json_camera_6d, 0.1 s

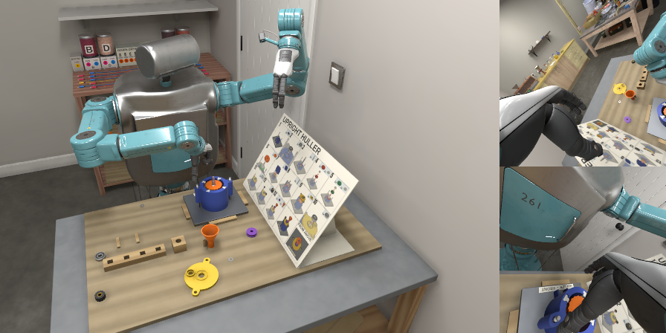R -162 12 1278, -1 82 57, 39 -52 76, 71, tips 15 -12 123, 15 106 124, 7 44 74. L 89 -203 1089, -1 83 56, 14 -55 82, 68, tips 15 -5 124, 23 -88 126, 7 -88 125. Base. Camera 881, 1 -83 -55
{"right": {"position": [-0.162, 0.012, 1.278], "rotation": [-0.923, -0.224, 0.313, 0.385, -0.521, 0.762], "gripper": 0.071, "thumb": [0.015, -0.012, 0.123], "index": [0.015, 0.106, 0.124], "middle": [0.007, 0.044, 0.074]}, "left": {"position": [0.089, -0.203, 1.089], "rotation": [-0.990, -0.084, 0.110, 0.138, -0.550, 0.824], "gripper": 0.068, "thumb": [0.015, -0.005, 0.124], "index": [0.023, -0.088, 0.126], "middle": [0.007, -0.088, 0.125]}, "base": [0.000, 0.000, 0.000]}

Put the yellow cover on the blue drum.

{"right": {"position": [-0.162, 0.006, 1.266], "rotation": [-0.912, -0.237, 0.334, 0.409, -0.515, 0.753], "gripper": 0.054, "thumb": [0.015, 0.003, 0.124], "index": [0.015, 0.095, 0.125], "middle": [0.007, 0.044, 0.073]}, "left": {"position": [0.089, -0.203, 1.089], "rotation": [-0.990, -0.084, 0.110, 0.138, -0.550, 0.824], "gripper": 0.068, "thumb": [0.015, -0.005, 0.124], "index": [0.023, -0.088, 0.126], "middle": [0.007, -0.087, 0.125]}, "base": [0.000, 0.000, 0.000]}
